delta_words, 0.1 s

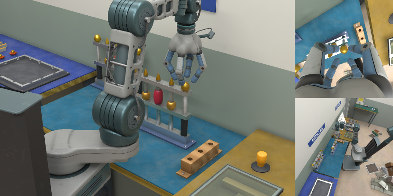R 120 642 1415, 0 100 0, -35 0 -94, 43, tips 0 -31 157, 31 0 158, 0 31 158, -31 0 157. Base. Camera 1709, 0 45 89, 100 1 0

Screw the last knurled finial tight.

R left 22 up 28 near 9 ccw 5 open 11t500493501i506500500m500507500r493500500 B500500500
